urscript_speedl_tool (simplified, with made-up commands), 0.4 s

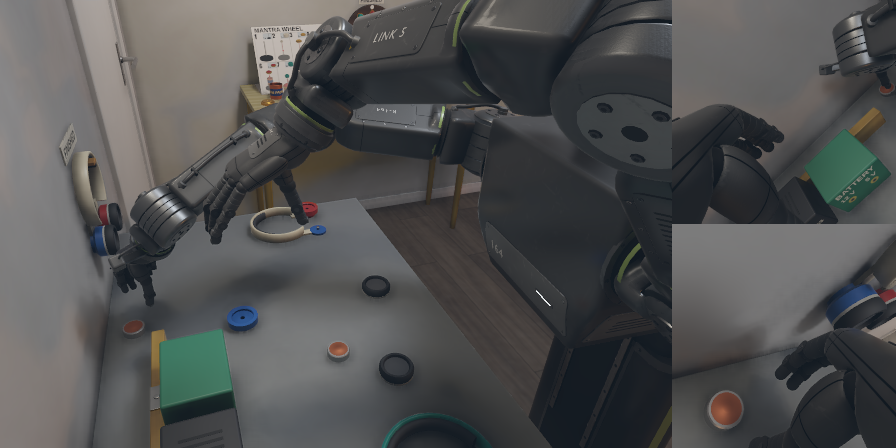R -336 511 630, -3 100 -4, -78 0 62, 50, tips 12 8 104, 20 71 106, 5 70 105, -8 34 56, -18 32 50. L -88 279 473, 0 100 0, 97 0 23, 81, tips 13 10 103, 18 -89 104, 3 -90 105, -11 -90 102, -24 -88 86. Base. Camera 587, 0 51 86, 100 0 0

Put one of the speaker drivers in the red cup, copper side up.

right: speedl(in_tool([0.011, -0.001, 0.028, 0.00, 0.01, 0.03]), a=5)
right: rq_move(99)
right: set_thumb([0.000, 0.000, 0.000])
right: set_index([0.000, 0.000, 0.000])
right: set_middle([0.000, 0.000, 0.000])
right: set_ring([0.000, 0.000, 0.000])
right: set_little([0.000, 0.000, 0.000])
left: speedl(in_tool([0.000, 0.000, 0.000, 0.00, 0.00, 0.00]), a=5)
left: rq_move(0)
left: set_thumb([0.000, 0.000, 0.000])
left: set_index([0.000, 0.000, 0.000])
left: set_middle([0.000, 0.000, 0.000])
left: set_ring([0.000, 0.000, 0.000])
left: set_little([0.000, 0.000, 0.000])
set_base([0.000, 0.000, 0.000])
